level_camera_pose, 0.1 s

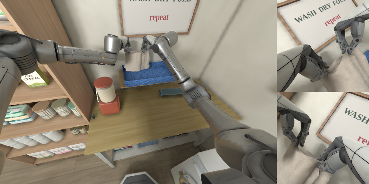R 37 248 725, -34 82 46, -43 -57 69, 0, tips 17 41 135, 25 54 136, 6 55 135, -11 51 132. L -73 248 703, 13 82 56, -14 58 -80, 0, tips 17 -42 134, 27 -54 136, 6 -51 135, -11 -51 132. Base. Camera 756, 0 69 72, 100 0 0
R509562431466582546457443569000t500500500i500500500m500500500r500500500 L482562426513582556486558420000t500500500i500500500m500500500r500500500 B500500500

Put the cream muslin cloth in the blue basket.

R506563442466581547457442569000t506540479i493476488m500488494 L478562436513581557486558420000t505463481i491524487m498511494
